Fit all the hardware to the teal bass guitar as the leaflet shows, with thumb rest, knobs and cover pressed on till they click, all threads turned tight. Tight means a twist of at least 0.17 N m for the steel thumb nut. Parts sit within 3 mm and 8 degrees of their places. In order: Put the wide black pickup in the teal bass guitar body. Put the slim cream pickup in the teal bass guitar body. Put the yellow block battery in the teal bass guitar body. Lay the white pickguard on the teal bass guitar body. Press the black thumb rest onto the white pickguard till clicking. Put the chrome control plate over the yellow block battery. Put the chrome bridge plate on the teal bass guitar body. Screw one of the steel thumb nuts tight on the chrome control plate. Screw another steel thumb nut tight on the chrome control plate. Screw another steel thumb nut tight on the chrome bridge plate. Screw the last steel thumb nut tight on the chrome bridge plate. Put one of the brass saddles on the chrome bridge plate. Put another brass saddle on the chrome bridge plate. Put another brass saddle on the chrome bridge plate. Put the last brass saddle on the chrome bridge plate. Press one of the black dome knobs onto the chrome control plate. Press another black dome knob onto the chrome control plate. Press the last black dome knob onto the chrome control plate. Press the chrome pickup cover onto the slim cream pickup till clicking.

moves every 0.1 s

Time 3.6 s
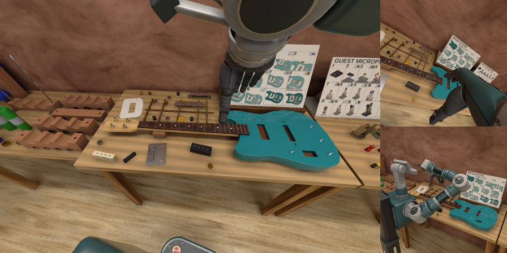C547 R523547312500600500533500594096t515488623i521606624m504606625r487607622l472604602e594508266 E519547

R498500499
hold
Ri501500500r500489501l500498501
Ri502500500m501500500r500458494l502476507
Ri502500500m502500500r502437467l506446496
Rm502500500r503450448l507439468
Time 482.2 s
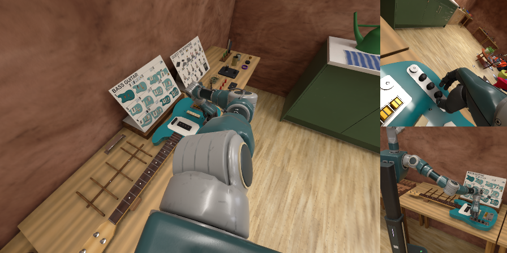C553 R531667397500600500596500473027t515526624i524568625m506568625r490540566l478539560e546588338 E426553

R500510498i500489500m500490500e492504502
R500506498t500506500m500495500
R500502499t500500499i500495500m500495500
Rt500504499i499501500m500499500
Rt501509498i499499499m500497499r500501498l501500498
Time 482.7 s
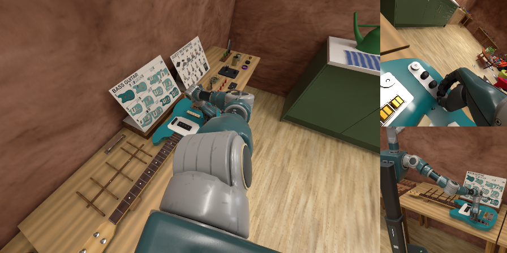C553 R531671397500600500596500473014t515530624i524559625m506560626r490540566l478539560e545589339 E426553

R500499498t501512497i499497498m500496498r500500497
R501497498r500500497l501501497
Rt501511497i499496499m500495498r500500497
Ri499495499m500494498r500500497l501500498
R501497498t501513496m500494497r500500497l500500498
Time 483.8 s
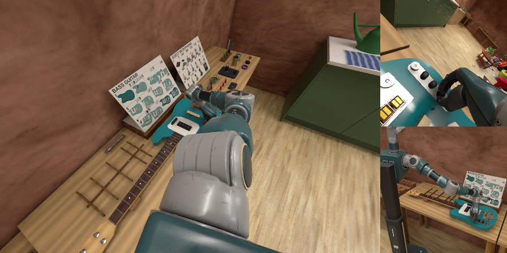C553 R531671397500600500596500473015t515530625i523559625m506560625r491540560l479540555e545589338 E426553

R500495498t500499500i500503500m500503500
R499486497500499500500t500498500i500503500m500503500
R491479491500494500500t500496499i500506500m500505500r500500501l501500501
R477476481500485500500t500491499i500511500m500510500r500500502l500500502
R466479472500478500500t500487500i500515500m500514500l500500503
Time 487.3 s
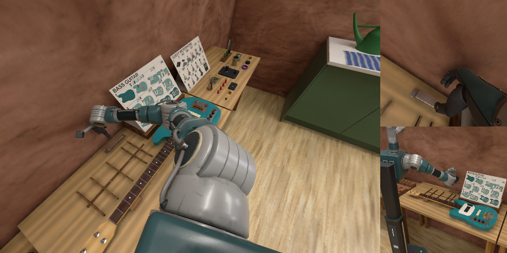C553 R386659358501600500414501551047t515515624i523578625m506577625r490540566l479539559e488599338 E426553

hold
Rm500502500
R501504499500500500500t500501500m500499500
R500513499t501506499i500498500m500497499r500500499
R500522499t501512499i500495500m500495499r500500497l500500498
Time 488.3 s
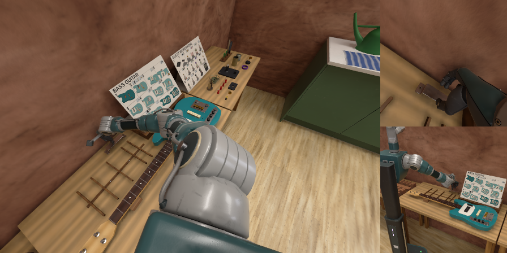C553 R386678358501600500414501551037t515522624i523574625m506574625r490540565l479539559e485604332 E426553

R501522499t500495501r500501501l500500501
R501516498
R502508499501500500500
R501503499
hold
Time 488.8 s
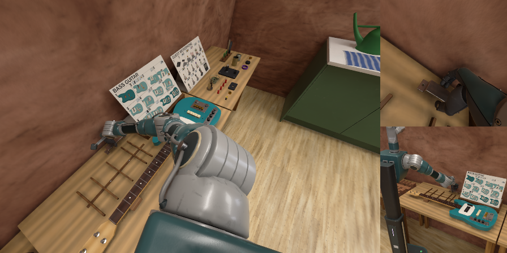C553 R386684358501600500414501551041t515519625i523574625m506575625r490540566l479539560e482606329 E426553

hold
Rt500506500i500495500m500494500
Ri500490500m500489500
Rt500506500i500496500m500495500
Rt500505500i500495500m500495500
Rt500504499i500499500m500498499
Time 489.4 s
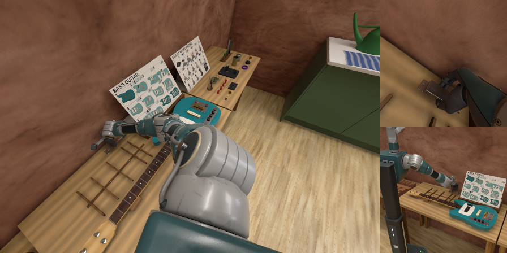C553 R386684358501600500414501551029t515524625i523568625m506568626r490540566l479539560e482606329 E426553

Rt501510498i500495499m500495498r500500498l500501498
Rt501516496i499493498m500492497r500500497l501500497
Rt501516496i499492498r500500497l501501497
Rt501511497i499492498m500494498r500500497l501501497
Rt500506498i500493498m500496499r500500497
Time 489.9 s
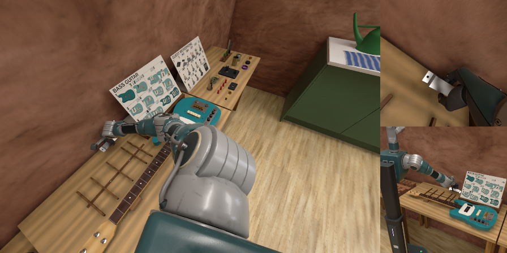C553 R386684358501600500414501551005t516539621i523560624m506559623r490540562l479540556e482606329 E426553

Rt500502500i500495499r500500497l500500498
Rt499498501i500500501m500499501r500500497l500500498
Rt500498501i500502501m500501501l500500498
Rt500499500i500501500r500500499l500500499
Rt500502499i500499499m500500499r500500501l500500501
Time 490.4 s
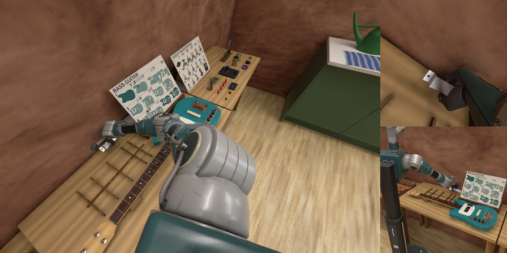C553 R386684358501600500414501551004t516538622i523557623m506557623r490540559l479540553e482606329 E426553

Rt500501499i500499499m500500499
Rt500499500i500501500m500502500
Rt500498500i500503500m500503500r500500501
Rt500497500i500503500m500503500
Rt500489501i501511501m500511501r500500502l500500502
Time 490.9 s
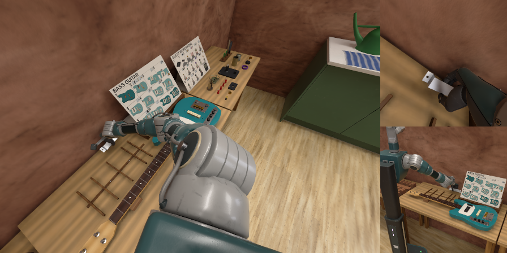C553 R386684358501600500414501551008t515537621i523559623m506560623r490540560l478540554e482606329 E426553

Rt500485502i501514502m500515502l501499504
Rt500486502r500500502
Rt500491501i500506501r500500502
Rt500495501i500503501m500501501r500500502l500500502
Rm500500501r500500502
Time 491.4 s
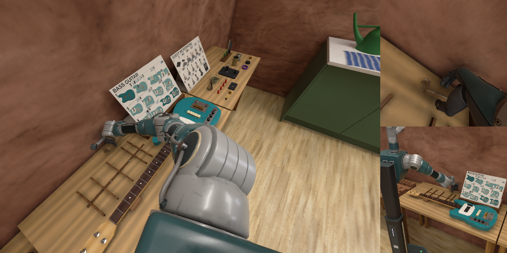C553 R386684358501600500414500551039t515520624i524574625m506575625r491540564l479539559e482606329 E426553

R501495498r500500502
R501488498
R501484499
R501483499
R501486499
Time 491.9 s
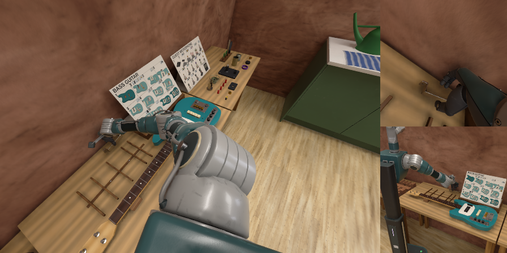C553 R386679358501600501414500551041t515519624i524575626m506575625r491540565l479539560e484605331 E426553

hold
hold
hold
R500491499499502500500
R501484500498505501500
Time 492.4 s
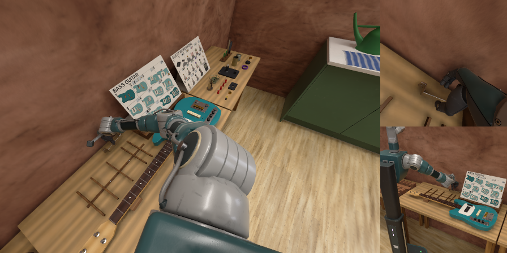C553 R386677358501600500414501551041t515519624i524575626m506575625r491540565l479539560e485604332 E426553

R502486501495512504500
R504494501492520507500
R503498501491524508500
R503499501492525509500
R503499501493525510500
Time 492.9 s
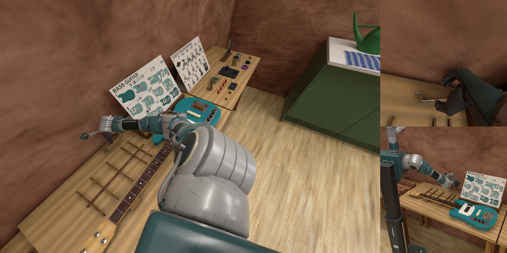C553 R386672359486598489437500578041t515519624i524574626m506574625r491540565l479539560e488607331 E426553

R504500501494525510500e506511492
R504500501494525511500e505511490
R504500500495526512500e504514487
R504500499497526512500
R504500499498525512500
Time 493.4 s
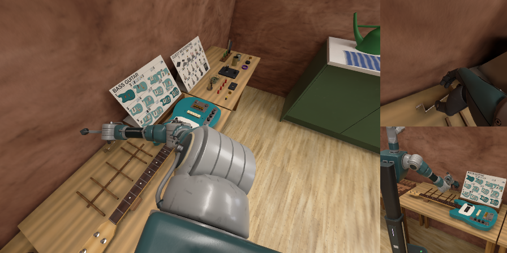C553 R387672360461592493480500598041t515519624i524574626m506574625r491540565l479539560e492615325 E426553

R503500499499525512500
R503501499500525512500
R502501498502525512500
R502501498503524512500
R502501498502519510500
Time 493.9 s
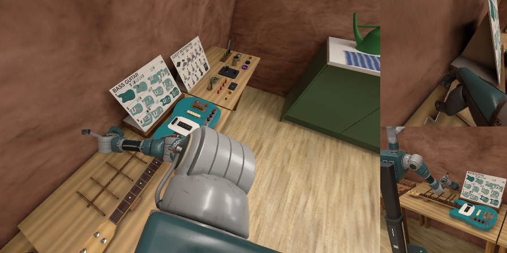C553 R387672362444582513521499598041t515519624i524574626m506574625r491540565l479539560e489623312 E426553

R501502499502513507500
R501501499502507503500
hold
R501499499
hold
Ri500501500
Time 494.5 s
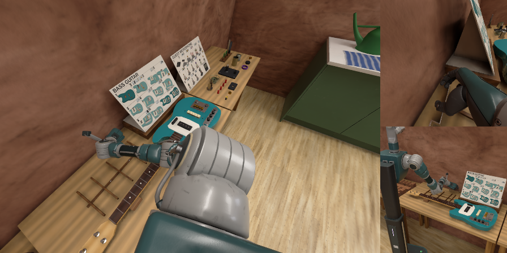C553 R387673362440576525537499593041t515519624i524574626m506574625r491540565l479539560e487624309 E426553

Rt500494501i500509500m500504500r499500502
Rt499476500i500528496m500519499r499500512l500499504
Rt498459493i498539491m499533495r496523541l499506529
Rt500456484i497542483m498545486r496566545l494539545
Rt500468483i498529485m498533487r496585523l491579523
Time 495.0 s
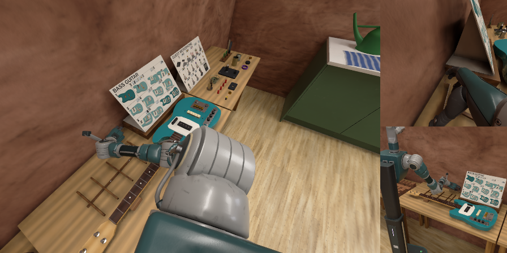C553 R387673362440576525537499593096t514474616i522621614m505616617r486581615l475560601e487624309 E426553

Ri499515490r500567497l491575496
Rt501494494m499510493r502531489l496546478
Rt501498497r502510494l500515487
Rt501503503i500497503m500497503r501499502l502500500
Rt500510507i500495504m500495504r500497504l502496505
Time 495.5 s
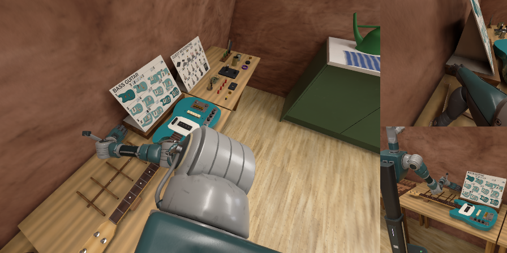C553 R387673362440576525537499593096t515464607i521629608m504629609r488629605l470623586e487624309 E426553

Rt500508507i500495505m500495505r500496504l501497504
Rt500504503i500495504m500495504r500495504l501498502
Ri500495504r500494504l501497503
Rt500500499i500496503
Rt500501501m500499501
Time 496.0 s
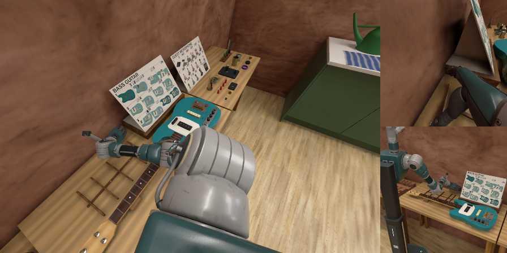C553 R387673362440576525537499593096t515472613i521621615m504621616r488621612l472617592e487624309 E426553

Rt500499500
Rt500504502i500496501m500498500
Rt500501500i500499500m500499500
R501500499t500503501i500498501m500498501
R501508499t500499500i500502500m500501501e497498502
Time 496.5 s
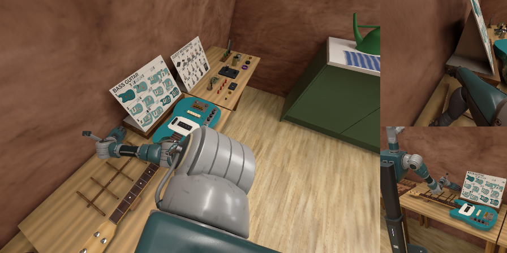C553 R387673362440576525537499593096t515475615i521618616m504619617r488621613l472617592e487624309 E426553

R501516499m500501500
R500520499
R500521498t500502501i500497502m500497502r500498502l500497502
R501516498t500508505i500491506m500491506r500493505l500492506
R501510499t500512507i500487508m500488508r500489508l500489508
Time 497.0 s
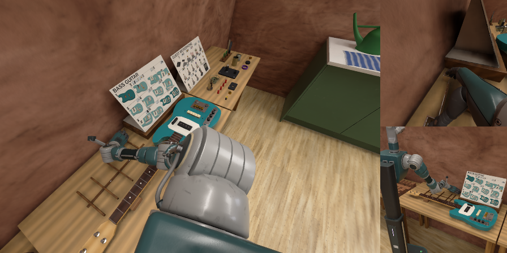C553 R388683362440576525537499593096t515478618i521614620m504615621r488616616l472611597e484624307 E426553

R501504499i500493504m500490506r500489507l500492506
Rt500501501i500496502r500494503l500495504
R501502499499500500500t499502499i499492503m500498499r500494501l500496503
R500502498t499510502i499489504m500497499
Rt500516504i499488504m500497500
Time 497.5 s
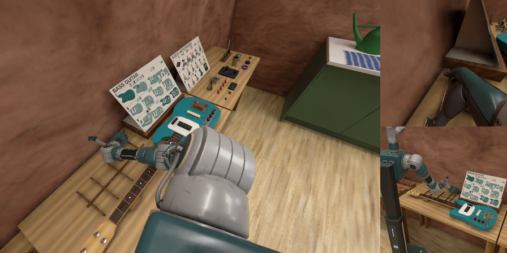C553 R387684363440576525538499593096t515480619i522610622m504610623r488605621l472603603e483624307 E426553

Rt501516505i498487504m500496501
R501500498m500494501
R501494499t500514503i498485505
R501486498499499499500
R505474493498496496500
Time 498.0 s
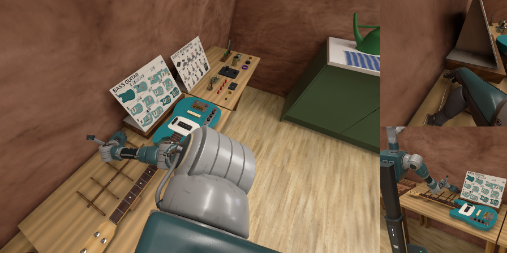C553 R387681362441577524537499593096t517487622i522605625m503613623r488605621l472602603e484624307 E426553

R512468486497493492500t498511502i498488503m501482503r500497500l500499501
R518465479496488487500t498515503i498492502m502480504r500494500l500496502e526497519
R523468474495483482500e525493523
R526474473496481480500t497518503i499496501m502484503e522491523
R527479475497480479500
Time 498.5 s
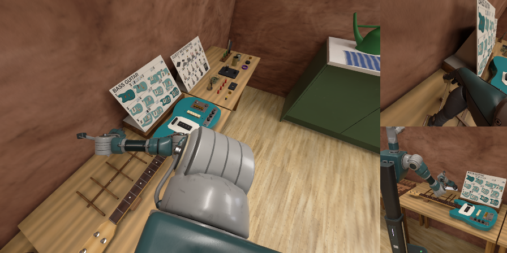C553 R399665349462592505510499599096t516485621i522600626m503611624r488599621l472596606e497622316 E426553

R527483478499480478500
R527486481500481478500
R527489483502481478500
R528490486503481479500
R529492489505481479500i498495501m503482502
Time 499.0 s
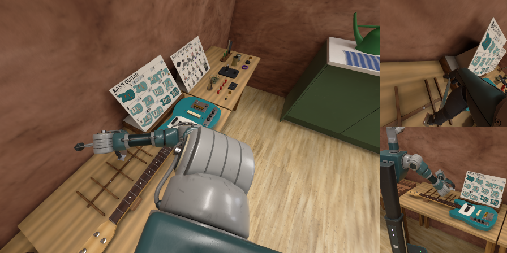C553 R414660341497600500478499598096t517487622i522602625m503613624r488599621l472596606e503617326 E426553

R530493492506481479500t496515502m503485502e509483518
R530494495508480480500t496510501i498495501
R530495498509481481500t496505500i498498501m503486503
R531498501510481482500t497502499i498499500m503487502
R532499504512481482500t498500499m502488502
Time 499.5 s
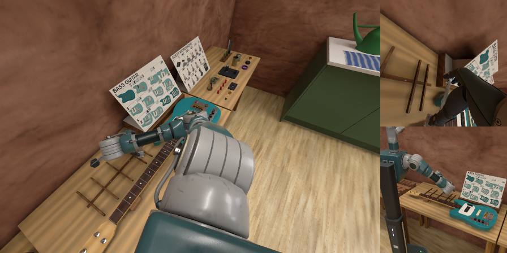C553 R433657340532592524442499581096t515485621i522601626m504613624r488599621l472597606e509609334 E426553

R534500507513481483500t499506501m502483503
R534501509514482484500t499516503i498498500m502483502
R535501513515482485500t499520504i498498500m502483502
R534501515515482487500
R529501514513485490500
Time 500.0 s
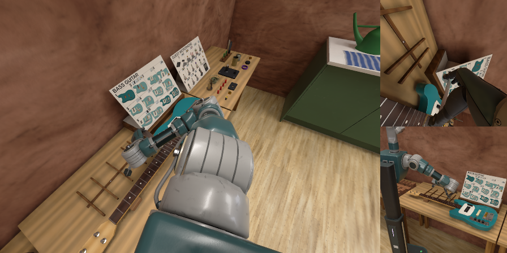C553 R451657348541570558418500557096t516485621i522600626m504611624r488599621l472597606e520598342 E426553

R522501510510489493500
R512500505505494496500
hold
R500499499
hold
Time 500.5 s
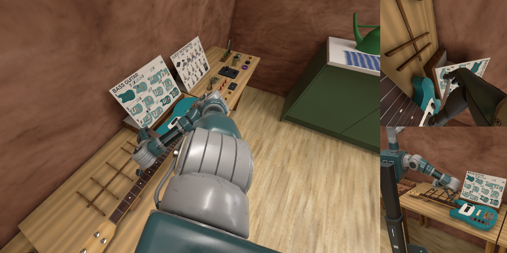C553 R455657351539564566414501551096t516485621i522600626m504611624r488599621l472597606e523593344 E426553

hold
B498496500
B495490500
Ri497498500m502482502 B491483500
B487476500
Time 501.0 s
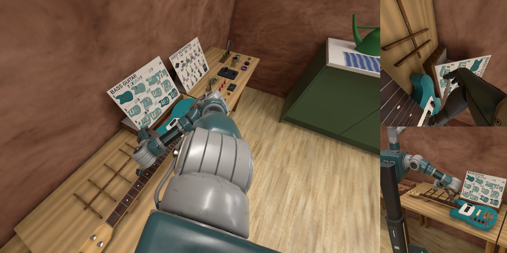C553 R455657351539564566414501551096t516485621i522600626m504611624r488599621l472597606e524593345 E426553

B484469500
R501499499501500501500 B481464500
B479460501
R500500498500500500500m503481503 B477457501
B476454501
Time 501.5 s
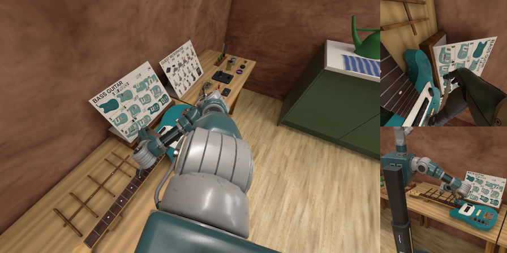C553 R455657351539564566414500551096t516485621i521600626m504611624r488599621l472597606e524593344 E426553

R500499499 B475453500
Rt497520503 B475452500
B475453500
B476455501
B478458501
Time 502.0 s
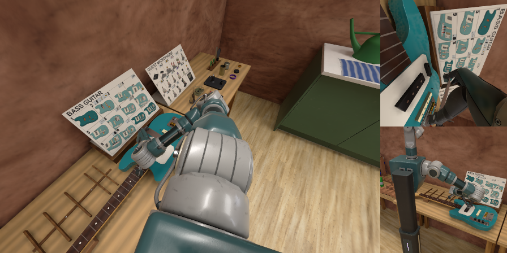C553 R454657351539565566414500551096t516488622i521603625m504614624r488599621l472597606e521594341 E426553

Rt496515502m503482503 B480462501
R500499498t496509501i498496501m503483502 B482466500
Rt496505500i498497501m502485502 B485471500
Rt497502499i499498500m501487502 B488478500
Rt498500499i499499500m501488502 B492485500
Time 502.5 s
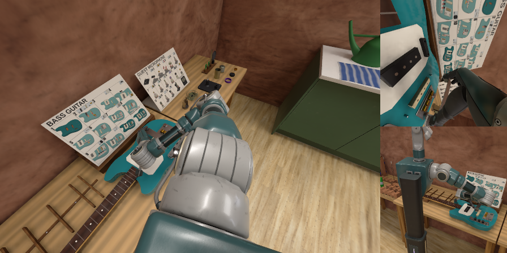C553 R454657350539565566414500551096t514486621i521601626m504613624r488599621l472597606e522594342 E426553

Rt500506501m501483503 B496492500
Rt500516503i499499500m501483502
Rt499521504i499498500m501483502
hold
Rm501482502
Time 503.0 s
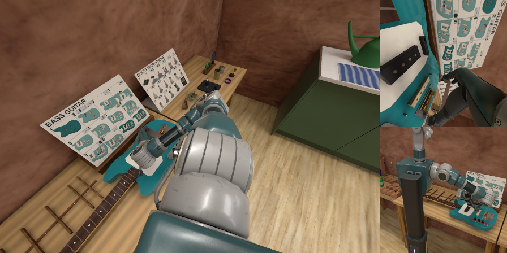C553 R454657351539564566414500551096t516485621i521600626m504612624r488599621l472597606e524594344 E426553

hold
hold
hold
hold
R502507499
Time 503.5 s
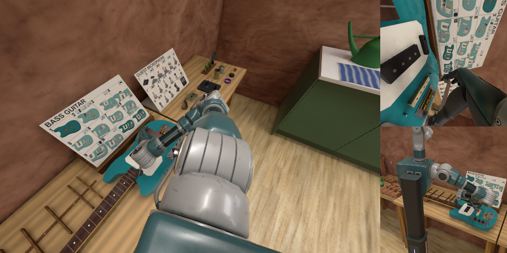C553 R454657351539564566414500551096t516485621i521600626m504611624r488599621l472597606e523594344 E426553

R503515500501500500500
R503519500t496520503m502481502
R502517499
R501510498
hold
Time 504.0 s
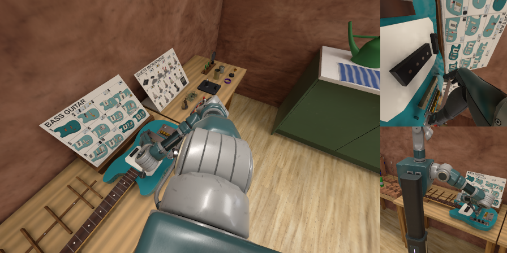C553 R455665351539564566414500551096t516488622i522602625m504613624r488599621l472597606e523597341 E426553

Rt497517502i498497501m502483503
Rt497512501m502483503
R501500499500500501500t497504500i499497501m501485503
R501502498496498503500t498500499i499497501m501486503
R501504497492497506500t498498498i499498500m501487502
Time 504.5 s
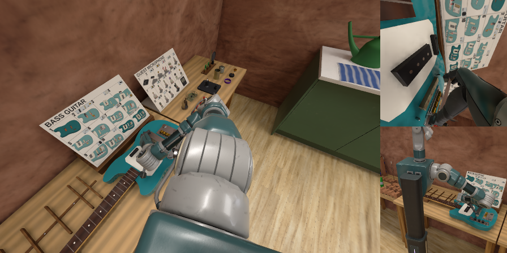C553 R455666351536568564413499549096t515486621i521602625m504613624r488599621l472597606e524597342 E426553

R501505496490497507500t499504500i499499500m501482502
R502505496490497507500t499514503i499498500m501482502
R501502497494498504500t499521504i499498500
hold
Rt496517502i499496501m501484502
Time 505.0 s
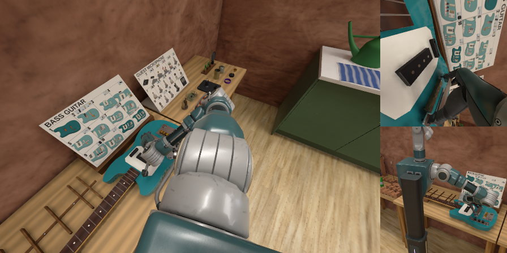C553 R455668350528577557411498546096t517488623i521603625m504614623r488599621l472597606e527591344 E426553

R501500499500500500500t496511501i499496501m501484503
R501500499t495505500i499497501m501485503
Rt496500499i499498501m501487503
R501500499501499500500t497499498i500499500m501488502
R500500499501498500500t498505501i499500500m501483503
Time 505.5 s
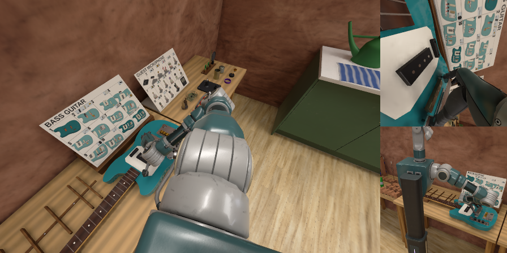C553 R455669350528577558411498546096t514484620i521601626m504612624r488599621l472597606e528591344 E426553

R501502499t499515503i499497500m501483502
R501503499t500521504i499496501m501483502
R501504498
R500504498t499518504m501483503
Rt499517503m501481503
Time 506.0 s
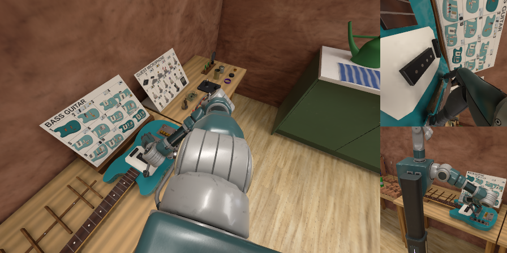C553 R455670350527576559411497545096t515486621i520602625m503613624r488599621l472597606e527592344 E426553

Rm501480503
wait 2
R501498499500500500500
R500494498500500501500t500517503i501496501
R497494495498500503500
R495495490495500504500
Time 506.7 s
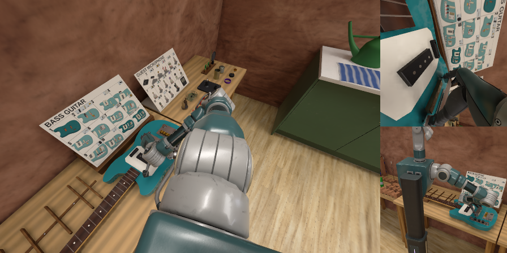C553 R455669349527577558411497545096t516486621i521602625m504612624r488599621l472597606e528591344 E426553

R494497487493499505500t498515503m501484503
R495498488494499505500t496510501i499495501
R497503493496500504500t497505500i499496501m501485503
R499508497t497501499i499497501m501487502
R500510499t497499499i500498501m501488502
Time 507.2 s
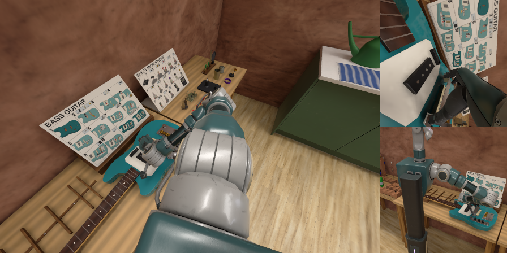C553 R452670345520584551411494545096t515487622i521603625m504613624r488599621l472597606e529591344 E426553

R500508499t498501500
Rt499508502m501484503
R501501498t500517504i499497501m500483503
Rt500518503i499489502m500484502
Rt501518503i500488502m500482502r500499500
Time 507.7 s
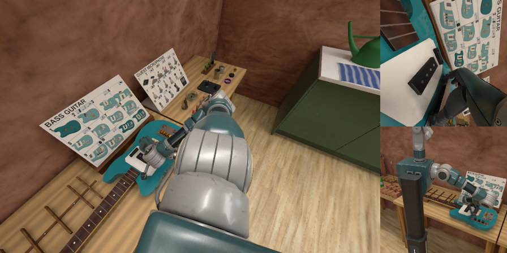C553 R452672345520584551411494545096t514487622i521598627m504613624r488599621l472597606e528593343 E426553

R500500499501500500500t501513503i500494501m500486502l500501500
R500500500t500503501i500505500m500494502
Rt500498499i500510498m500499500r500501500
Rt500497499i500508498m501500500r500502500
Rt500497498i500506498m500501499r500503500l500502499
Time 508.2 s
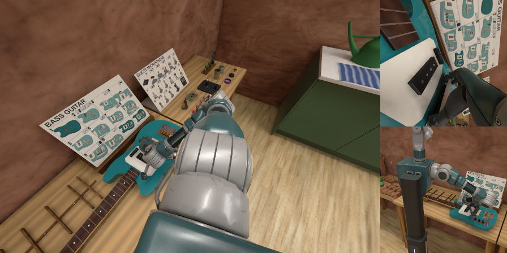C553 R452672345521583551411495545096t514485621i521597627m504615624r488599621l472598606e528593343 E426553

Rt500497498i500506498m500502498r500504500
Rt500495497i500512495m500505496r500508500l500505497
Rt500490495i500520491m500507493r500516494l500512492
Ri500519491m500505495l500516488
Rt500496497i501519489m500501497r500511494
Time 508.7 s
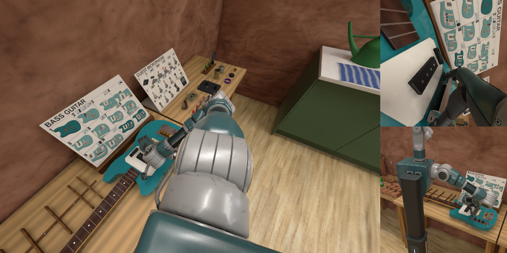C553 R452672345521583551411494545096t514474616i520608623m504623616r487615617l472610598e528593343 E426553

Rt501499499i501518487r500506496l500507494
Ri502520484m500496500l500502499
Ri502520482m501495501
Ri501516488m501494502l500501500
Ri500497504m500499501
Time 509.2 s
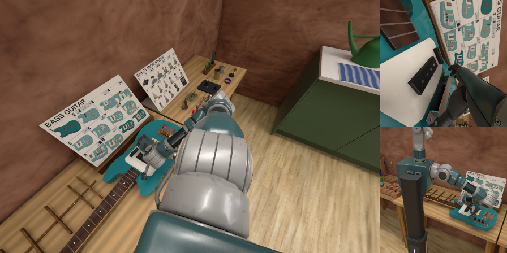C553 R452672345520583551411494545096t515474615i522629606m504620616r487620613l472617593e528593343 E426553

Ri499492509
Ri499492508
Rm500501500
R501499499499500500500i500498501
R501495501495500502500
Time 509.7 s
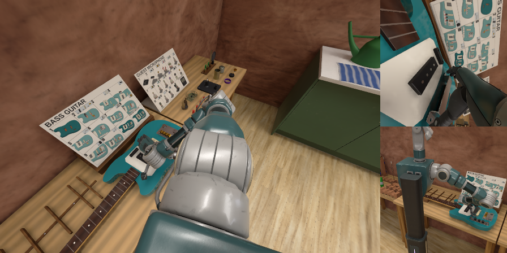C553 R452672345520584551411494545096t515474615i521620615m504620616r487620613l472616593e528593343 E426553

R502490504490501505500
R504488507484501508500
R505489508478501509500
R505491509476501510500
R504492509477502510500
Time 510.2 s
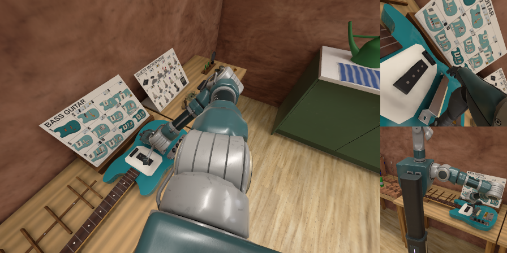C553 R453668347510596526412497547096t515474615i521620615m504621616r487620613l472616593e532572350 E426553

R504494507481502508500
R503495504486501506500
R502497501492500504500
hold
R500500499500500500500
